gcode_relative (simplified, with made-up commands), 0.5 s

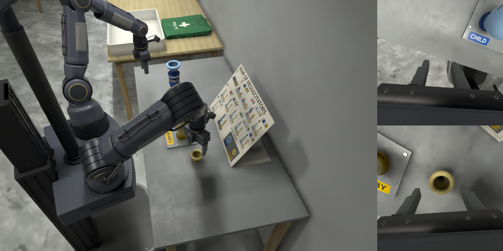R 452 -115 812, 0 0 -100, 35 -94 0, 77. L 402 379 942, 0 0 -100, 0 -100 0, 42. Base. Camera 94 -796 1749, 30 63 -72, 90 -44 -1

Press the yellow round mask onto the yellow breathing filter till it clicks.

T1 G91 G1 X-0.2 Y-3.5 Z-8.9 A0.1 B0.1 C-0.5 S76.8
